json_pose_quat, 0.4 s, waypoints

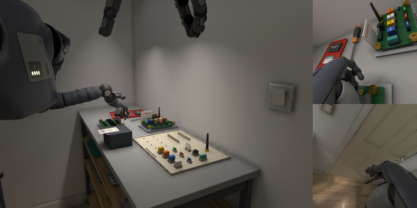R 400 -270 453, 0 0 -100, 100 0 0, 96, tips 15 -12 123, 21 106 124, 4 106 125, -13 107 122, -28 104 102. L 267 622 50, 1 0 -100, -58 -81 0, 18, tips 17 -24 107, 17 -70 108, 6 -44 74, -10 -40 66, -21 -39 59. Base. Camera 390 -574 414, 6 97 -21, 100 -6 0
{"right": {"position": [0.400, -0.270, 0.453], "rotation": [0.001, -0.707, -0.707, 0.000], "gripper": 0.096, "thumb": [0.015, -0.012, 0.123], "index": [0.021, 0.106, 0.124], "middle": [0.004, 0.106, 0.125], "ring": [-0.013, 0.107, 0.122], "little": [-0.028, 0.104, 0.102]}, "left": {"position": [0.267, 0.622, 0.050], "rotation": [0.000, -0.952, 0.306, -0.003], "gripper": 0.018, "thumb": [0.017, -0.024, 0.107], "index": [0.017, -0.070, 0.108], "middle": [0.006, -0.044, 0.074], "ring": [-0.010, -0.040, 0.066], "little": [-0.021, -0.039, 0.059]}, "base": [0.000, 0.000, 0.000]}

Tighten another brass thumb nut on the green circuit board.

{"right": {"position": [0.400, -0.270, 0.454]}, "left": {"position": [0.250, 0.662, 0.069], "rotation": [0.000, -0.999, 0.046, 0.000], "thumb": [0.017, -0.023, 0.106], "index": [0.016, -0.071, 0.108], "little": [-0.021, -0.039, 0.060]}}
